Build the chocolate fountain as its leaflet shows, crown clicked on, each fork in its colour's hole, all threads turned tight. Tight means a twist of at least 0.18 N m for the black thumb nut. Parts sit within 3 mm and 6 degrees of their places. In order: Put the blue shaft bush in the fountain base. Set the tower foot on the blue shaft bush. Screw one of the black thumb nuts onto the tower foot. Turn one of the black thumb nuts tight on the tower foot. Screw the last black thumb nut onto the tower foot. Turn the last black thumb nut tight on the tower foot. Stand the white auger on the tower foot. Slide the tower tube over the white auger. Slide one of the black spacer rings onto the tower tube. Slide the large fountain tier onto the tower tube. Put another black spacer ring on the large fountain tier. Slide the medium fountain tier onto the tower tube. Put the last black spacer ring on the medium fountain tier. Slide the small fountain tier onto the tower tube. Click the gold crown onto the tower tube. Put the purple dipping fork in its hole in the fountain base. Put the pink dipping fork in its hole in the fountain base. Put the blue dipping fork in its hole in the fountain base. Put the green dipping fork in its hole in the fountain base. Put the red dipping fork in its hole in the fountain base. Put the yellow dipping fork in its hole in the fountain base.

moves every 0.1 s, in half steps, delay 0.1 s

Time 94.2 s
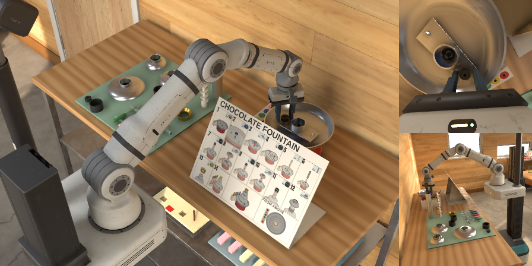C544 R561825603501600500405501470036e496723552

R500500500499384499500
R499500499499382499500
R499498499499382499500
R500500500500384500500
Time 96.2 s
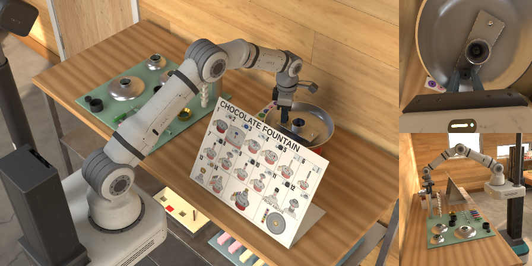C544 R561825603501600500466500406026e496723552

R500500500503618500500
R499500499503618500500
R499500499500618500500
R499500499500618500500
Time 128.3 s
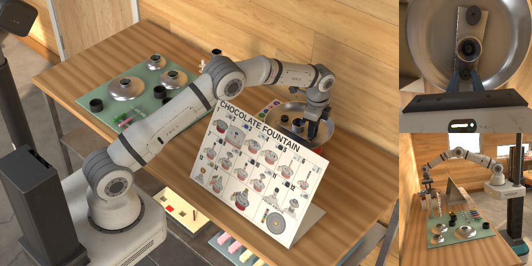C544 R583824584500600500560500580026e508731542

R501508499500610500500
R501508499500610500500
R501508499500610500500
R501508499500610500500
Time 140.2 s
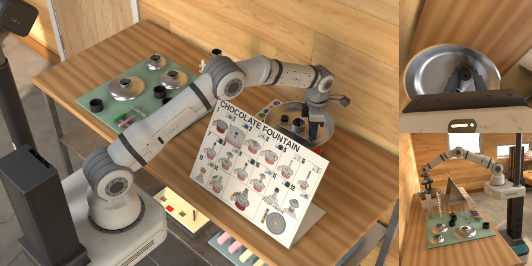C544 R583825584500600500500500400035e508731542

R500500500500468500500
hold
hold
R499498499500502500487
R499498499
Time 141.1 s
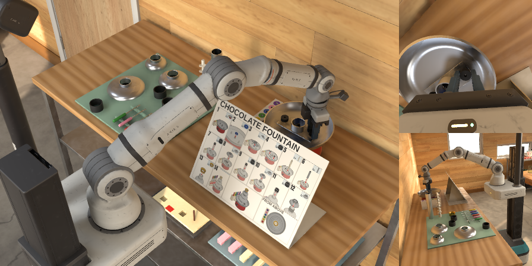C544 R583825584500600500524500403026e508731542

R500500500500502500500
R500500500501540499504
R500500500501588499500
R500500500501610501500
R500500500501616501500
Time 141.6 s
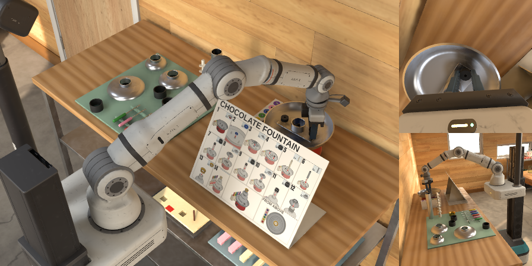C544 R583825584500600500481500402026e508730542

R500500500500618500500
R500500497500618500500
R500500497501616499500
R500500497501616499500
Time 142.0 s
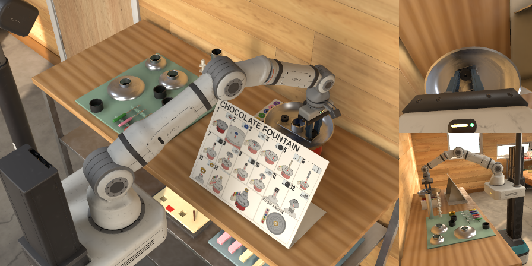C544 R583825584499600500412499452026e508731542

R500500497500618500500
R497500497500618500500
R497502497501616501500
R497502497501616501500
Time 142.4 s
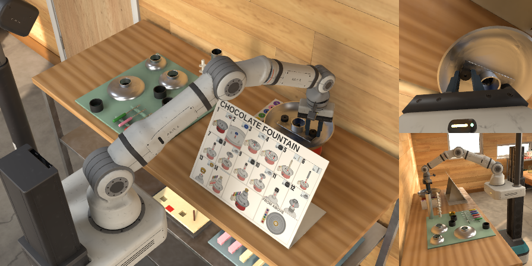C544 R583825584500600500407500538026e508731542

R497502497501618501500
R496502499501618501500
R496502499501618501500
R496502499500616503500
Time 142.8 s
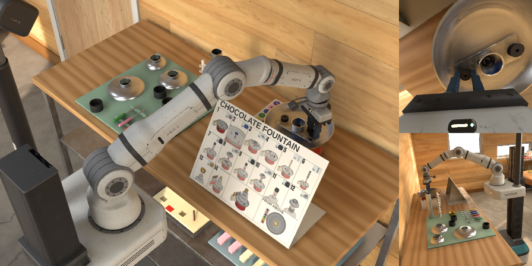C544 R583825584500600500471500596026e508731542

R496502499501616501500
R494502500501618501500
R496502501501618501500
R496502501501616501500
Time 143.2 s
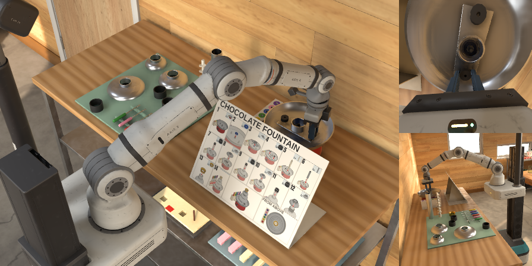C544 R583825584500600500556500583026e508731542

R496502501501616501500
R496502501503618500500
R497502503503618500500
R497502503501616501500
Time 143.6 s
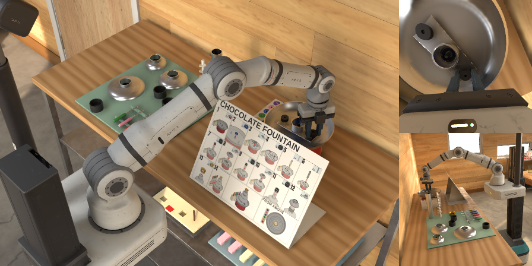C544 R583826583500600500600500509026e508731542

R499502501501616501500
R499502501500614500500
R499502501500578500500
R499502501500532500500
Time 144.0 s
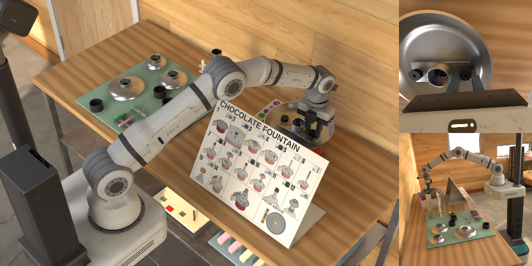C544 R583826584499600500574500433026e508731542

hold
hold
R499502501500498500510
R499502501500498500509
hold
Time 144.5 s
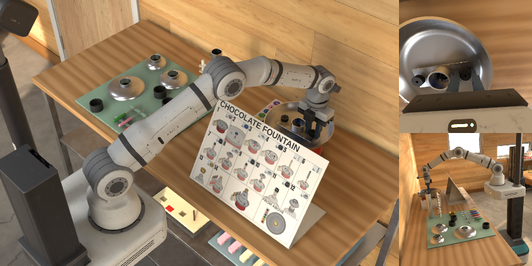C544 R583826584499600500569500428026e508731542

hold
R500498500501496499500
R500498500501460499500
R500498500500414500500
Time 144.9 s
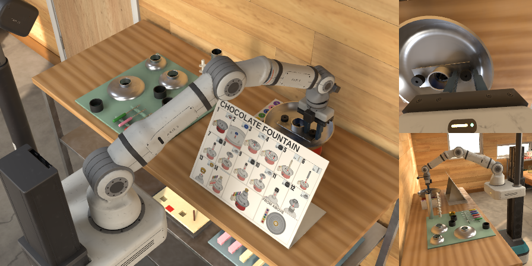C544 R583826584500600500573500431035e508731542

R500500500499390501500
R500500500500384500500
R499498499500382500500
R500498497500382500500
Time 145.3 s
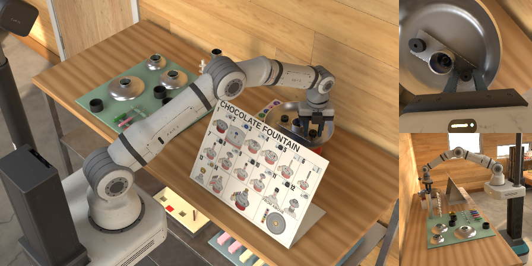C544 R583826584500600500600500506035e508731542

R500500500500382500500
R500500500500384500500
R500498500499384499500
R500498500499382499500
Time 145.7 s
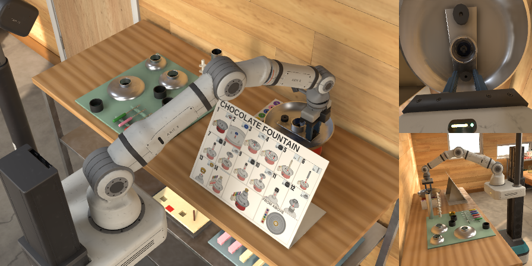C544 R583826584499600500567500574035e508731542

R500500500500382500500
R499500499500384500500
R499500499500384500500
R500498500500382500500
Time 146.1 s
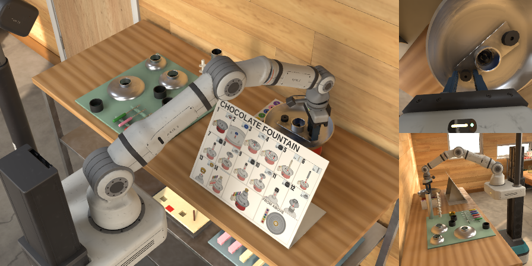C544 R583826584500600500474500597035e508731542

R500500500499382499500
R500500500499384499500
R499498499500384500500
R500500500499382501500
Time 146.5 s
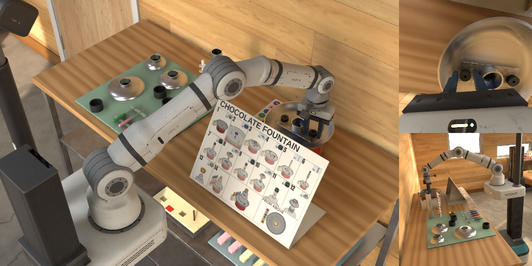C544 R583826584500600500409500541035e508730542

R500500500499382499500
R500500500499384499500
R499498499500384500500
R500500500500382500500
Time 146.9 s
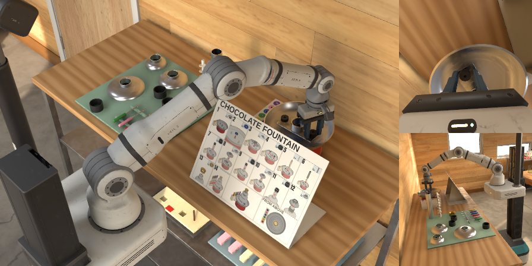C544 R583826584500600500411500455035e508731542

R500500500500382500500
R500500500500384500500
R500500500500384500500
R500498500500386500500
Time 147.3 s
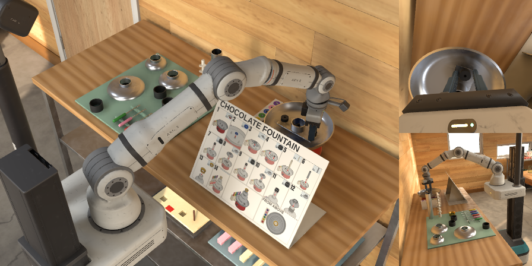C544 R583826584499600500478500402035e508731542

R500498500500422500500
R500498500501468499500
hold
hold
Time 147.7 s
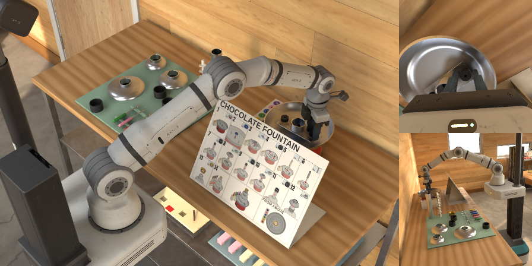C544 R583826584500600501524501403035e508731542

R499500499500502500487
hold
hold
R500500500
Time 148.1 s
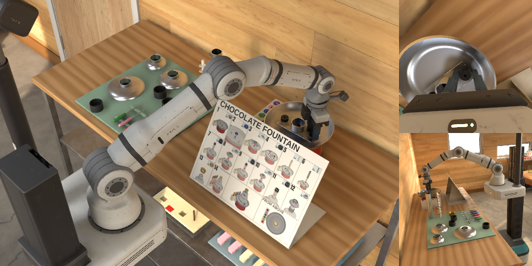C544 R583826584500600501524501403030e508730542

R500500500499500501492
hold
R500500500500502500500
R500500500499540499504
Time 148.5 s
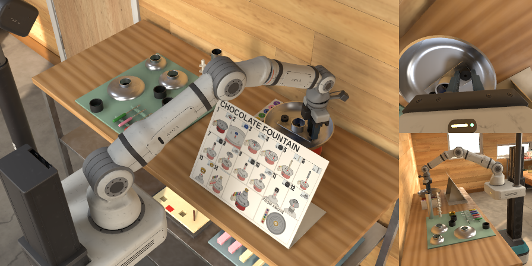C544 R583826584499600500524500403026e508731542

R500500500500586500500
R501500499500610500500
R500500497500616500500
R500500497500618500500
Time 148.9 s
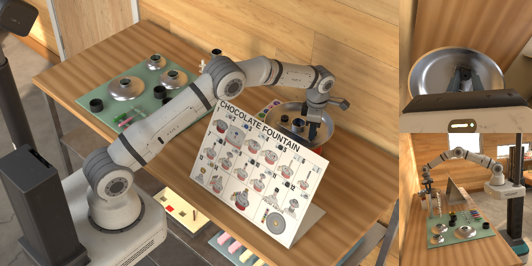C544 R583826584499600500461500408026e508731542

R500500497500618500500
R500500497500618500500
R499500496500618500500
R499500496500618500500
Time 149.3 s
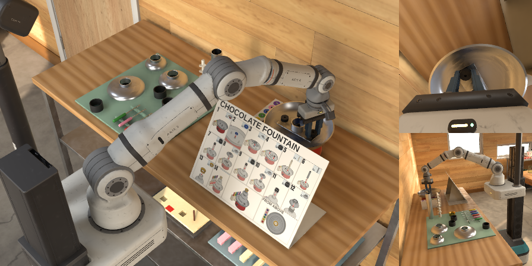C544 R583826584500600500404500473026e508731542

R499500496500616500500
R499500496500616500500
R497500497500618500500
R497500497500618500500
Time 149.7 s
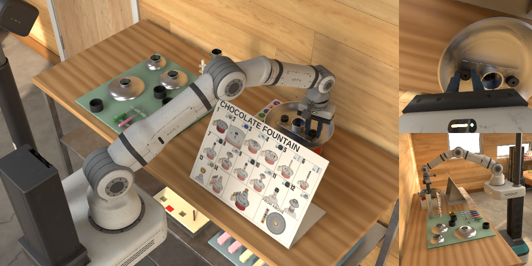C544 R583826584500600500418500557026e508731542

R496500496501618501500
R496500496501618501500
R496500499501616501500
R496500499501616501500
